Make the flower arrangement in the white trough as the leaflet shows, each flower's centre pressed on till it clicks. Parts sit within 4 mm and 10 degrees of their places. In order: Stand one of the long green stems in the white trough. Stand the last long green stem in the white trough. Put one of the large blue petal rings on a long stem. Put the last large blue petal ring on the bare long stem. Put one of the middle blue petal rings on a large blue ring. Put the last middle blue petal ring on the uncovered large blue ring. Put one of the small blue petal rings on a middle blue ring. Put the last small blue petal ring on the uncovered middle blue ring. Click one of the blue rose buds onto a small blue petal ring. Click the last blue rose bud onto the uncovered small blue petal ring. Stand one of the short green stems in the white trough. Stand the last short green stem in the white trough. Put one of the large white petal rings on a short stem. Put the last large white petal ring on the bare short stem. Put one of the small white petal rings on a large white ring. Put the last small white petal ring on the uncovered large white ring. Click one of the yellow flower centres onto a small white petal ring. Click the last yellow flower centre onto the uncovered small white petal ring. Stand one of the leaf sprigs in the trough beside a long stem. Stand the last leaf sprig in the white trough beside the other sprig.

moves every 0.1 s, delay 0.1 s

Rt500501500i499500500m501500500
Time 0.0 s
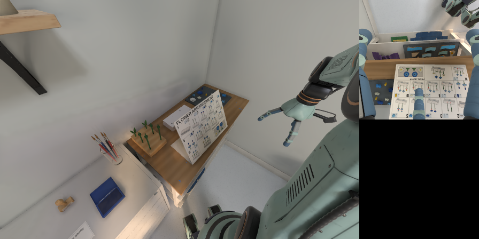C547 R611602336500600499404500472142t500418647i571541647m429541647e557511273

R495500500t500512500i490494500m510494500
R487500500
R476499500500499500500t500510499i491495499m509495499
R464498499t500507499i491495499m509495499
R455498499500499500500t500506500i490495500m510495500
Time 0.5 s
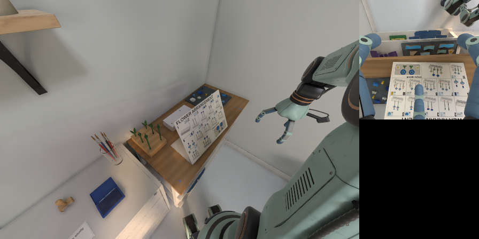C547 R601602335500600499404500471117t500433646i557533647m443533647e552510269

R451498499500498501500t500505500i490494500m510494500
R449498499500498501500t500506500i489494500m511494500
R448498500t500507500i490494500m510494500
R448498500500499501500t500508500i490494500m510494500
R447498499500498501500t500509500i490494500m510494500
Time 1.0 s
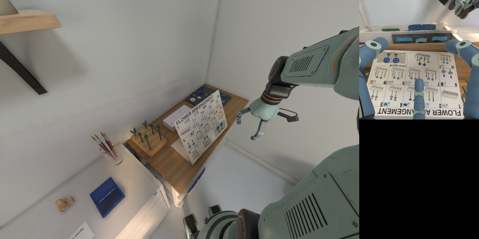C546 R573601336501600499405501468086t500443646i542524647m458524647e546508258

R448498499500498501500t500509500i490494500m510494500
R449498500500498502500t500509500i490494500m510494500
R449498500t500512500i490494500m510494500
R448498500500499501500t500512500i489494500m511494500
R448498499500498501500t500512500i496497500m504497500
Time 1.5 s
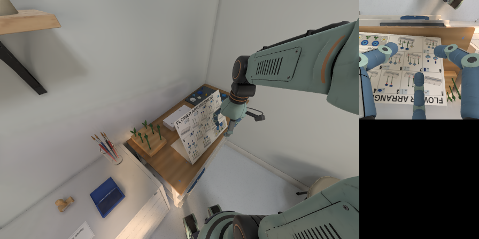C547 R545600335501600500406501465051t500460647i527515647m473515647e546507253

R447498499t500512500i495497500m505497500
R448498500500499502500i499500500m501499500
R449498501500498502500t500507498i487493496m513493496
R449498500500498501500t500504500i498499500m502499500
R447498500500498501500t500509497i489494495m511494495
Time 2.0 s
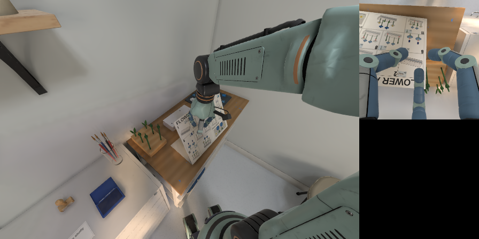C547 R516599335501600500407501462028t500474646i517510645m483510645e547508258

R447498500t500518493i482489489m518489489
R447498500499499501500t500499501i505503502m495503502
R448498500499498501500
R448498500
R451498500500499501500
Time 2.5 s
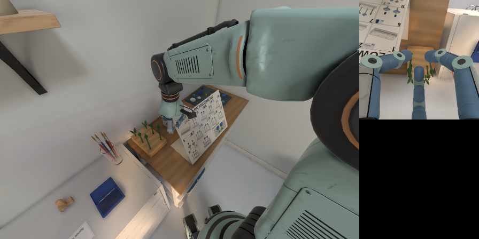C547 R487598335501600500409501460030t500476646i520512646m480511646e539510269

R454498500500498501500
R463499500
R476500500
R487500500
hold
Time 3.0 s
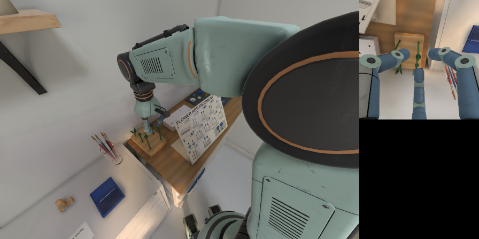C547 R470597335501600500409501458034t500475646i522513647m478512647e530514275

R499500500
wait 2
B500499500
B501497502
B503495504
B504492506
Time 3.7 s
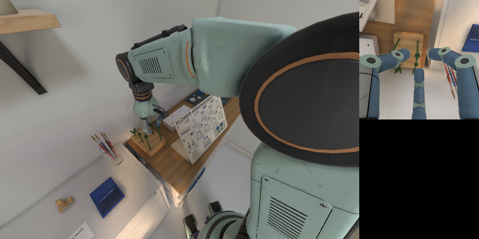C546 R470597335500600500409500458034t500475646i522513647m478512647e531514276

B505489507
B506487509
B507484511
B508482513
B509480514
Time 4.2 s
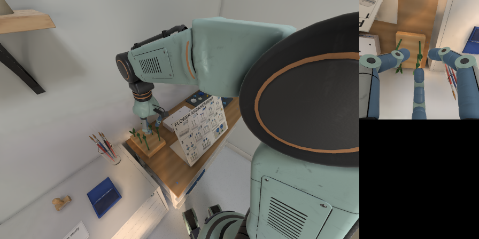C546 R470597335500600500409500458034t500475646i522513647m478512647e531514276

B511478516
B512475517
B513473519
B513472520
B514470521
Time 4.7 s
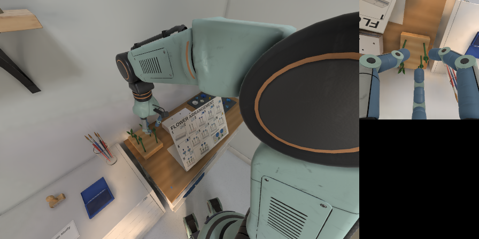C547 R470597335500600500409500458034t500475646i522513647m478512647e531514276

B515468522
B516467523
B516465524
B517464525
B517464526
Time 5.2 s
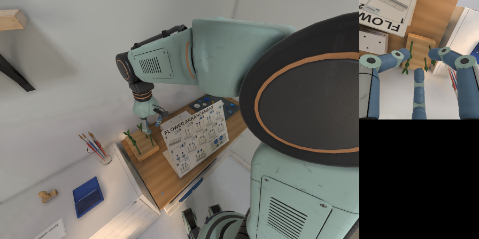C547 R470597335500600500409500458034t500475646i522513647m478512647e532514276

B518462527
B518461527
B519461527
B519461527
R499500500 B519461528
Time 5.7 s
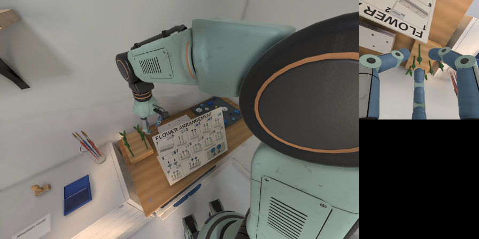C546 R470597335500600500409500458034t500475646i522513647m478512647e531514277

B519461528
B518462527
B518461527
B518462527
B518463526
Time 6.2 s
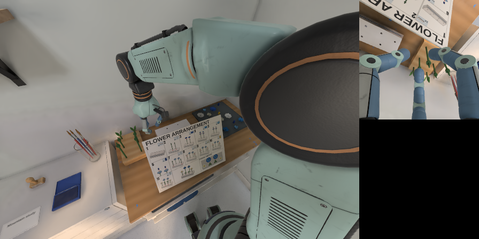C546 R470597335500600500409500458034t500475646i522513647m478512647e532514276

B517464525
B516465524
B516467524
B515468523
B514469521
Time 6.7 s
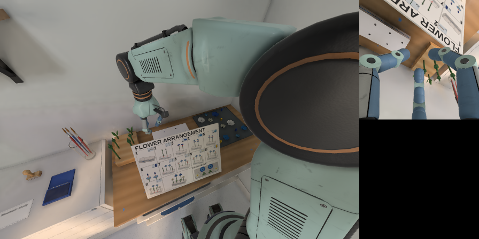C546 R470597335500600500409500458034t500475646i522513647m478512647e531514276

B514471520
B513473519
B512475518
B511477516
B510479515
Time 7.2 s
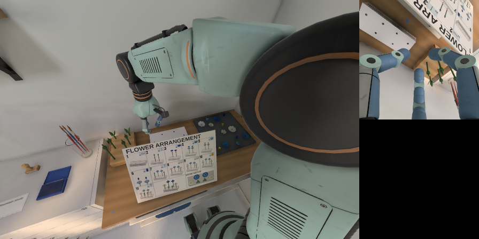C547 R470597335500600500409500458034t500475646i522513647m478512647e531514276

B508481513
B507484511
B506486510
B505488508
B504491506
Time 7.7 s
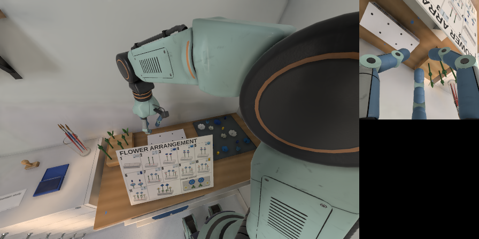C546 R470597335500600500409500458034t500475646i522513647m478512647e531514275

B503494504
B502497503
hold
hold
hold
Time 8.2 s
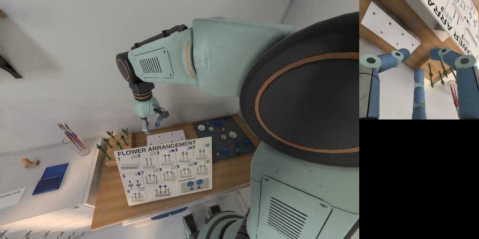C547 R470597335500600500409500458034t500475646i522513647m478512647e530514275

hold
hold
R492504500
R483509500
R471515500
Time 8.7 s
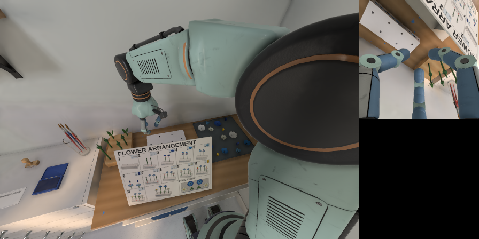C546 R466599335500600500409500458034t500475646i522513647m478512647e528515277

R462520500
R456523500
R452525500
R451526500500499501500
R452525501
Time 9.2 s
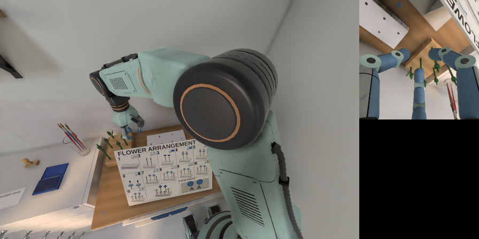C547 R443611335501600500410501457034t500475646i522513647m478512647e510525285

R454524500
R459521500
R469516500
R481510500
R492504500
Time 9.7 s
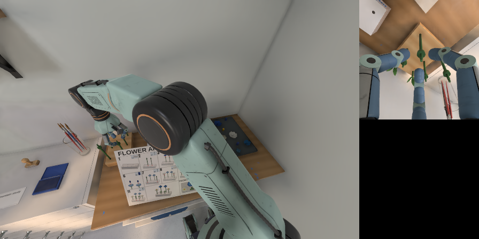C547 R423622335501600500410501457034t500475646i522513647m478512647e495539290

R498501500
hold
hold
R499505501
R497512502
R496520503
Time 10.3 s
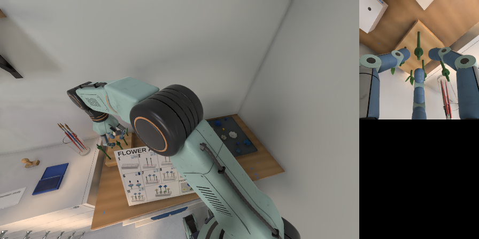C546 R422623336500600500410500457034t500475646i522513647m478512647e494540290

R496524503
R498520502
R500514501
R500506500
R500502500
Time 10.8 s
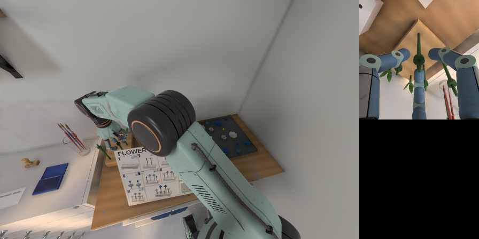C547 R421633337500600500410500457034t500475646i522513647m478512647e491544292

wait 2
Rt500505500i495497500m505497500
hold
Rt500505500i495497500m505497500
Rt500505500i495497500m505497500
Rt500505500i495497500m505497500
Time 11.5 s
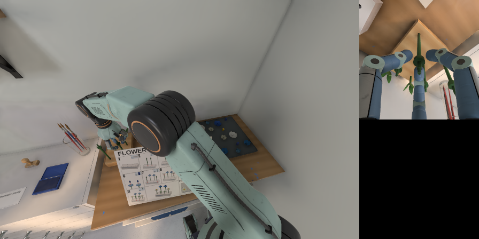C547 R421633337500600500410500457022t500481646i517510647m483510647e491544292

Rt500505500i495497499m505497499
Rt500505500i495497499m505497499
Rt500502499i496497498m504497498
Rt500505497i491495495m509495495
Rt500509495i487492492m513492492
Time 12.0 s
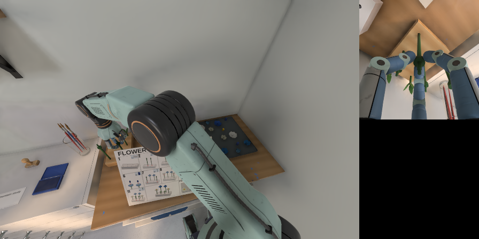C546 R421633337500600500410500457015t500484647i513508647m487507647e491544292

R500496500t500510495m513493493
R500488500
R500477500
R500465500
R505463502
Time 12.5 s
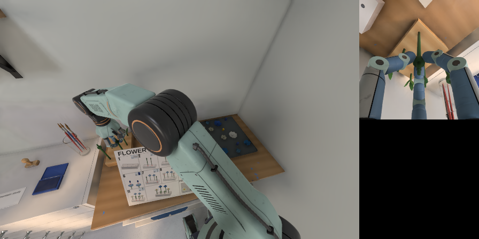C547 R421626337500600500410500457013t500485646i513507646m488507646e493541291

R515472508500502500500
R526484516500505500500
R537494522500507500500
R543501525500508500500
R545503526500508499500
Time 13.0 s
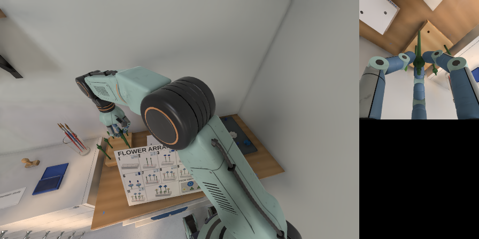C547 R434615344499600500407499464013t500485646i513507646m488507646e504533292

R545503527500508499500
R545503527500508500500
R545503527500508500500
R546503526500508499500
R546503527500508499500
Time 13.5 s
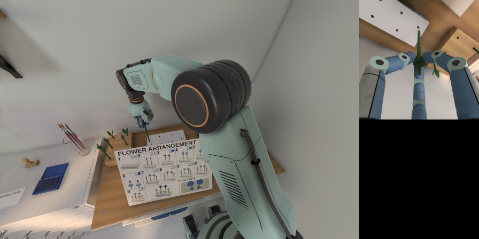C546 R459617359499600500402499479013t500485646i513507646m488507646e515529296

R545503527501508499500
R543503526501508499500
R541503523500508500500
R532502519500506500500
R522501514500504499500
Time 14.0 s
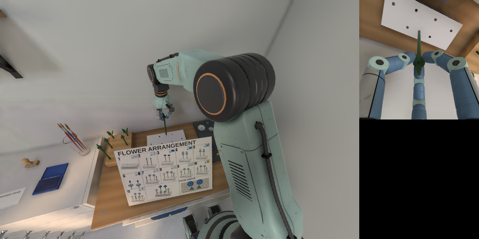C547 R483619372499600500400499494013t500485646i513507646m488507646e524528300

R512500508500502499500
R505500502
hold
hold
hold
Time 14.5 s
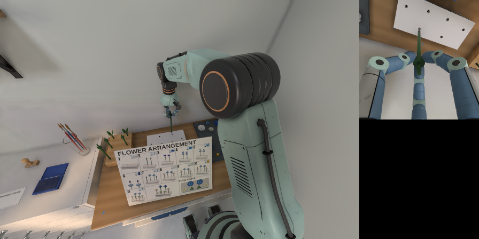C546 R488619375500600500400500497013t500485646i513507646m488507646e525529301

R501503498501500500500
R502506496
R501507497501500501500i489493494m511493494
R500507499
R500508500
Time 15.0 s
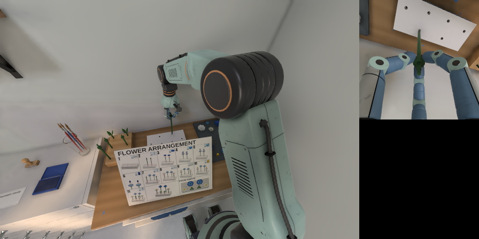C546 R488621374499600501400499497013t500485646i513507646m487507646e525528300

R500510500
R500512500
R500515500
R500516500
R500515501
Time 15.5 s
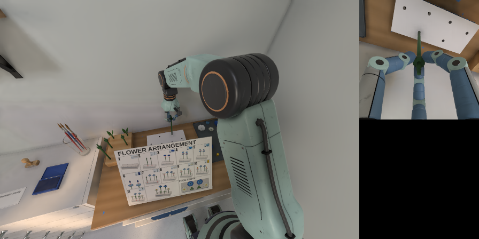C546 R488628374499600501400499497013t500485646i513507646m487507646e524530302

R500512500
R500508500
R500504500
hold
hold
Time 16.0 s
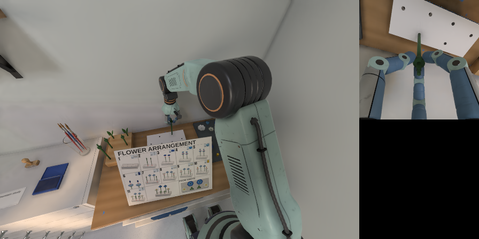C546 R488632374499600501400499497013t500485646i513507646m487507646e524531303

R500500500
hold
hold
hold
R500500500
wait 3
Rt500507497i492496496m508495496
R500501500t500502499i498499499m502498499
R500502500t500499500i501501500m499501500
Rt500497500i502501500m498501500
hold
